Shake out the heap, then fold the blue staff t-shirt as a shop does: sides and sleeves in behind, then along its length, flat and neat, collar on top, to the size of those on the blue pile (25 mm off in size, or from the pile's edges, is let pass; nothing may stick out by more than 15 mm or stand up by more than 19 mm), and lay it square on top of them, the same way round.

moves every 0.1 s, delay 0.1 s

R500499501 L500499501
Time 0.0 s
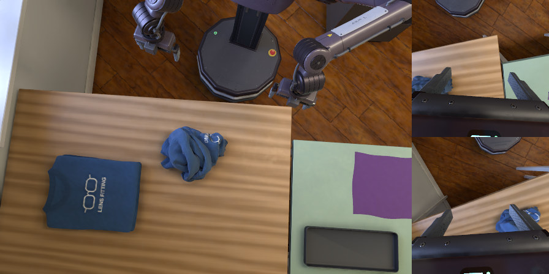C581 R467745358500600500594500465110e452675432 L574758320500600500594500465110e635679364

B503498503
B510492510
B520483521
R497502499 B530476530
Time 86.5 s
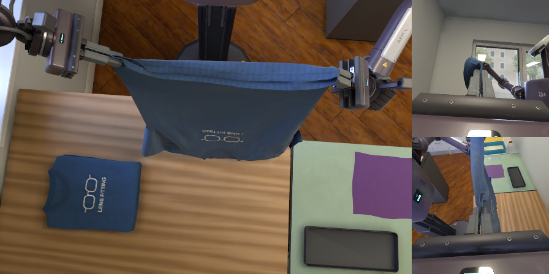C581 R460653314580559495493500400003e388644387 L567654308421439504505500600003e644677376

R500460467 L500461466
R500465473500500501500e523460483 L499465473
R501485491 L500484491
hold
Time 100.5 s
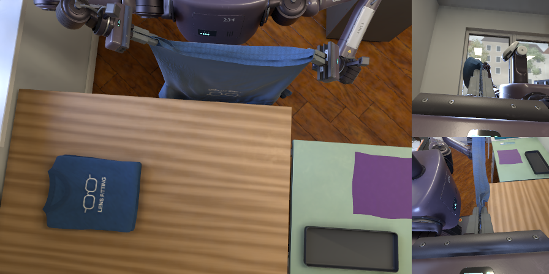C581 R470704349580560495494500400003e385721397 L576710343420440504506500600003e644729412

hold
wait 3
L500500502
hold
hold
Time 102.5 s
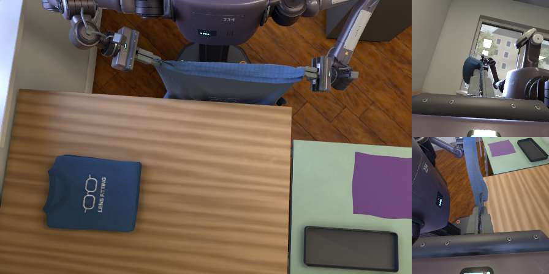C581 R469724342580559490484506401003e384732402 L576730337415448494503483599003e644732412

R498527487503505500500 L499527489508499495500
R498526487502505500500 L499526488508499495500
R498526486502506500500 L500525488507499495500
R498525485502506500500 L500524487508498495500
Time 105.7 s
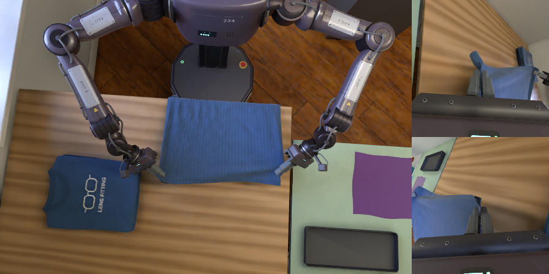C581 R464793257563560451423552463003e395725360 L571794258435552444429433521003e642738368

Re502502496 L500498499500499499500
hold
hold
hold
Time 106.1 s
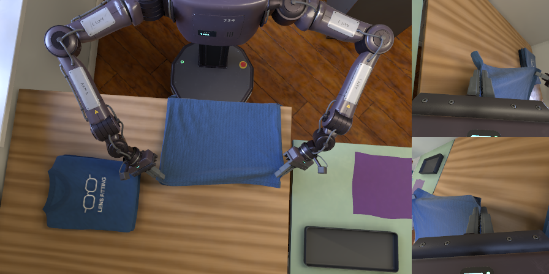C581 R464793255563560451422552465003e395726359 L571794257436553444428434519003e642738366

hold
L500499500
L500500498
hold
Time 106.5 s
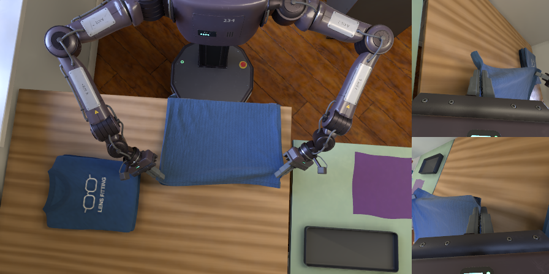C581 R464793255563560451422552465003e395726359 L571795256436553444428434519003e642738365

L500499500
hold
R500499501
L500499501
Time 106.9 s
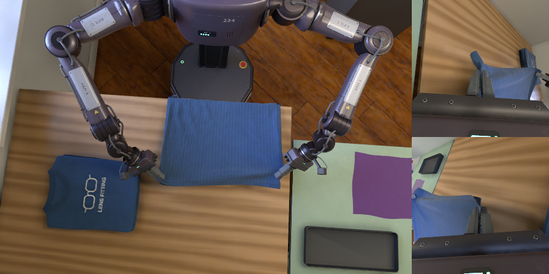C581 R464793255563560451422552465003e395726359 L571795256436553444428434519003e641738365

hold
hold
hold
hold
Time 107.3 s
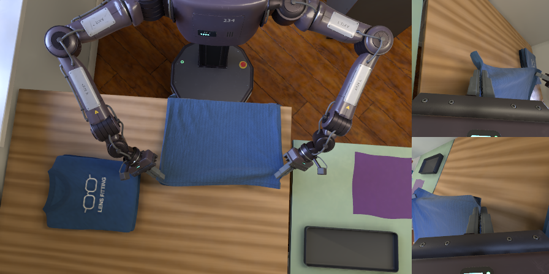C581 R464793255563560451422552465003e395726359 L571795256436553444428434519003e641738365

hold
hold
hold
hold
hold
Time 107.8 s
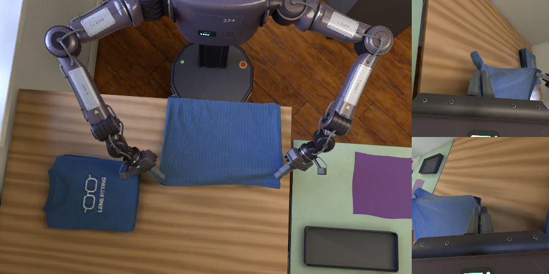C581 R464793255563560451422552465003e395726359 L571795256436553444428434519003e641738365

hold
hold
hold
B503500500
B509500500
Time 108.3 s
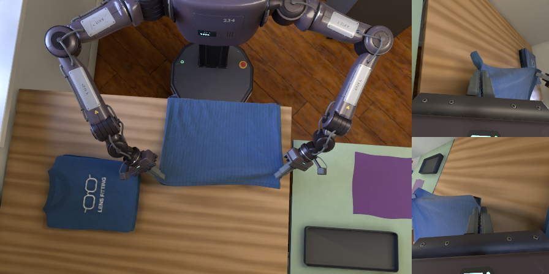C581 R464793255563560451422552465003e395726359 L571795256436553444428434519003e641738365

B518499500
B527499500
B534499500
B540499500
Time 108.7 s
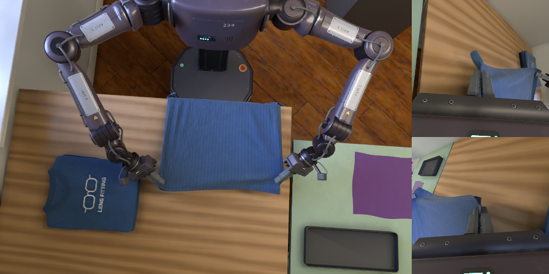C581 R464793249563560451422552465003e395726351 L571794249437553444428434519003e640739357

B544498500
B546498500
B547498500
B545499500
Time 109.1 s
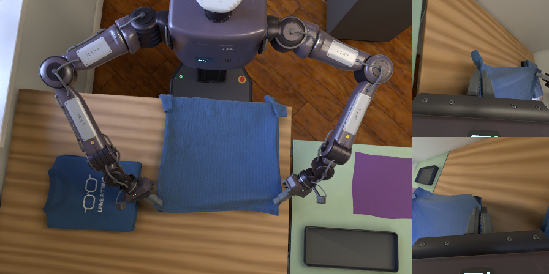C581 R462793229563560451422552465003e393726332 L569795229436553444428434519003e639738338

B542499501
B538499501
B532498500
B525499500
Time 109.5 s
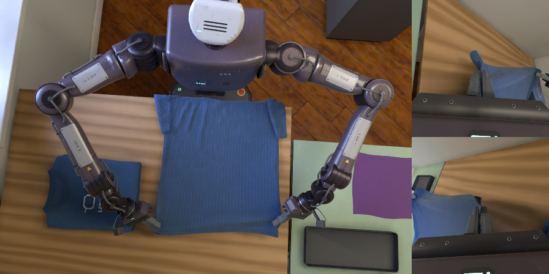C581 R461793210563560451422552465003e391726313 L568795210437553444428434519003e637738320

B517499500
B508500500
hold
hold
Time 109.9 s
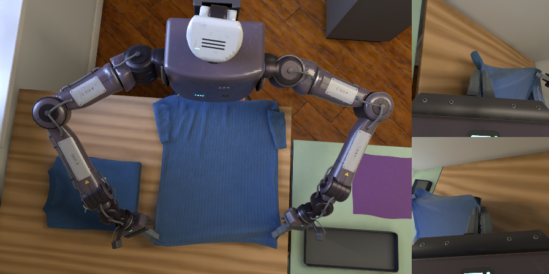C581 R460794201563560451422552465003e390726305 L566795202437553444428434519003e637738312

hold
hold
hold
hold
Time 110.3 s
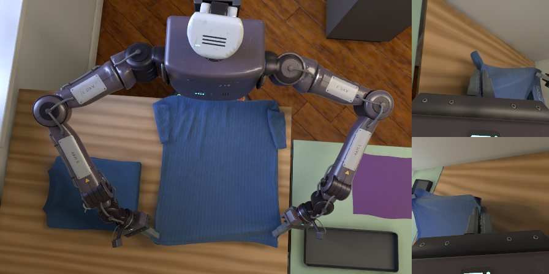C581 R460793202563560451422552465003e391726305 L567794203437553444428434519003e637738312

hold
hold
L500499501
hold
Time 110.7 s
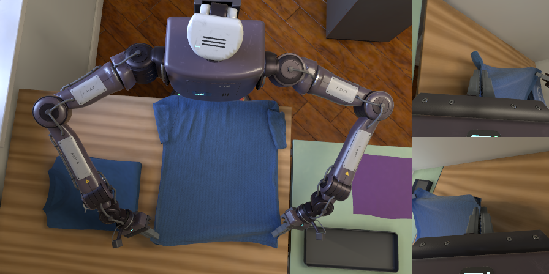C581 R460793202563560451422552465003e391726305 L567795202437553444428434519003e637738312

hold
hold
hold
R500499500 L500499501
R500501497499500501500 L499500497499501499500
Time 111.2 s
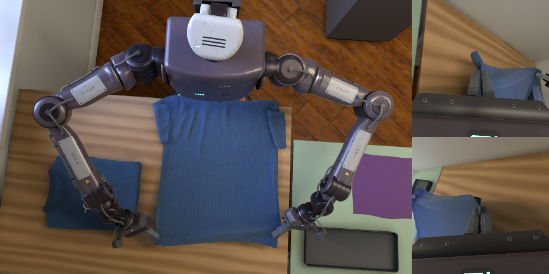C581 R460793202563560451422552465003e391726305 L567795202437553444428434519003e637738311

R499503492498499502500 L499503492498503499500
R498506487497499503500 L499506487496504499500
R499508484496499504500 L499508484495505498500
R499509485495498504500 L499509485495506497500
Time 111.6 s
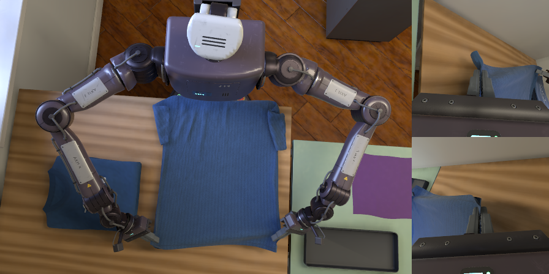C581 R459796197561561450421548462003e393726302 L566797198435552445428436525003e635740308

R498510487495498504500 L499509487495506497500
R498511489495499504500 L499510489495506498500
R499512490495499504500 L499511491495505498500
R499514492 L499512492497503498500
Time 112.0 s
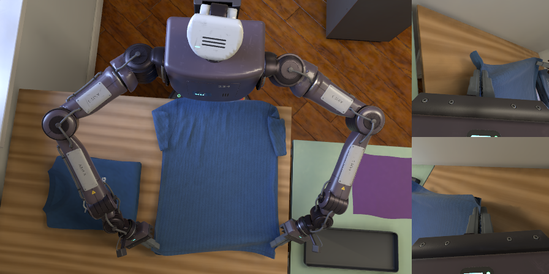C581 R459800192560561448420541457003e396728297 L566801192432551447428440535003e631742301

R499514494 L499513493
R498516495 L500515495
R499516495499500500500 L500515496
R499514497 L500513498
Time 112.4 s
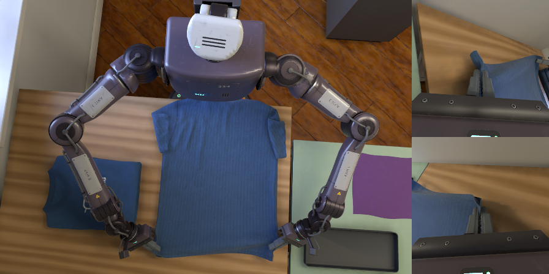C581 R459808188559561447419539455003e399732294 L566808188431550448428442539003e628745297

R499510500 L501509500
R499504501 L500504500
L500500501
hold
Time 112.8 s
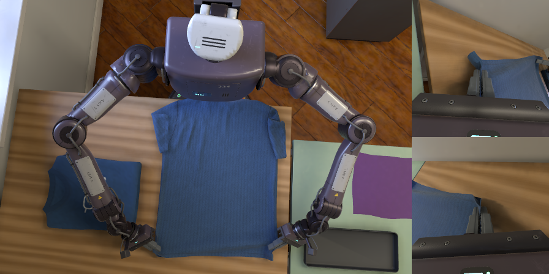C581 R459812187559560446419539455003e401735292 L566812187431550448428442539003e626747296

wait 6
L500499502500500500524
hold
L500499501
hold
hold
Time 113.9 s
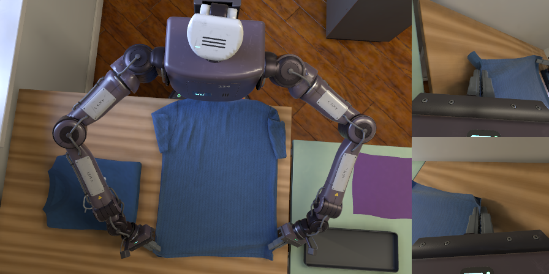C581 R459812187559560446419538455003e401735292 L566812187431550448428442539003e627747296

hold
hold
hold
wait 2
L505497503
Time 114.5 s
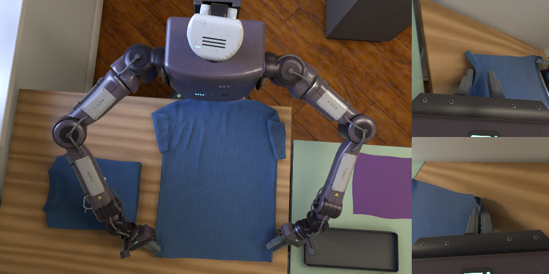C581 R459812187559560446419538455003e401735292 L566812187431550448428442539027e627747296

L512495505
L517492508
L519490510
L516487511
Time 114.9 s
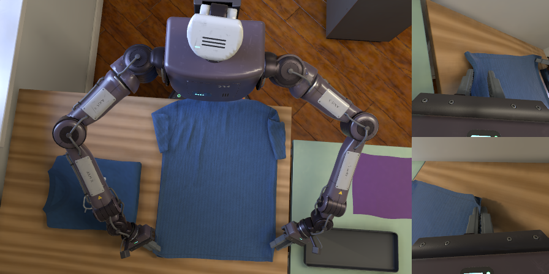C581 R459812187559560446419538455003e401735292 L569811189431551448428442539027e629746298

L510484511
L506482512
L505480512
L505476512
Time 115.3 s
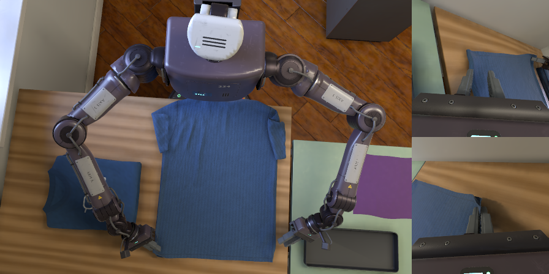C581 R459812187559560446419538455003e401735292 L576804194431550447428442539027e633742304

L503474511
L501479510
L500484507
L500491504
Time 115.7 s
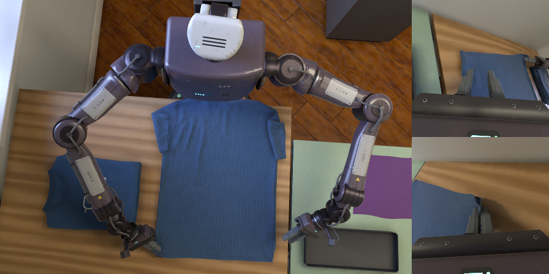C581 R459812187559560446419538455003e401735292 L578794198432550447428442539027e636738310

hold
hold
L497498503502498501511
L495498507505495501500
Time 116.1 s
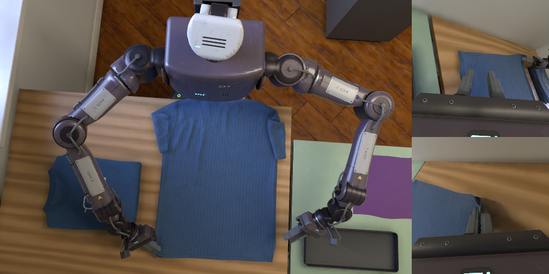C581 R459812187559560446419538455003e401735292 L578792199431550448428442539027e637738311

L493498510507491501500
L490496511509489501500
L489496512511489501500
L489497512511489502500
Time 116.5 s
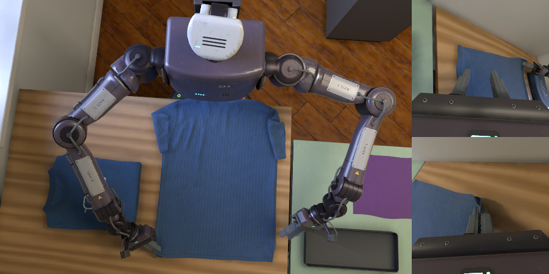C581 R459812187559560446419538455003e401735292 L575792202436554445426438526038e638737314

L489497512510488502500
L490497512510488501500
L490497512510489501500
L490497512511489502500
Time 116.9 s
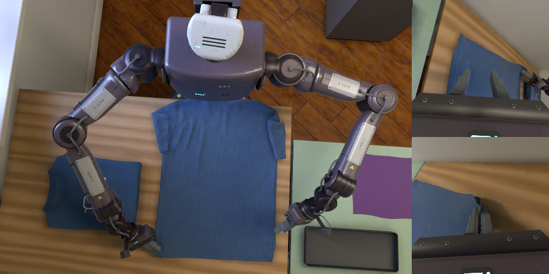C581 R459812187559560446419538455003e401735292 L571790207444561444425434502038e638736316

L489497512511489502500
L489496512510488502500
L489497513510488502500
L490497513511489501500e496495487
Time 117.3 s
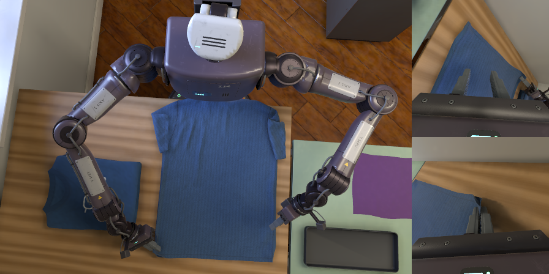C581 R459812187559560446419538455003e401735292 L566789212453570446430434475038e638735314

L490497512511489501500
L490497512511489502500
L489497512511489502500
L490497512510488501500
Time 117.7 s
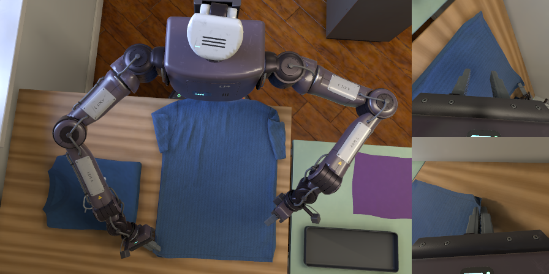C581 R459812187559560446419538455003e401735292 L561788218461578451438438452038e636734310

L489497512510488501500
L489497512511489502500
L490497512511489502500
L490497513511488502500
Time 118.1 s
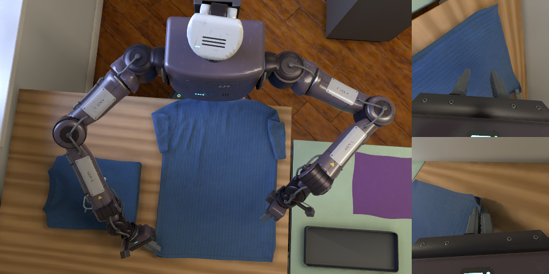C581 R459812187559560446419538455003e401735292 L557787223467584457450446432038e633733303

L490497513510488502500
L490497512510489501500
L489497512511489501500e489491483
L489497512511488502500e489488485
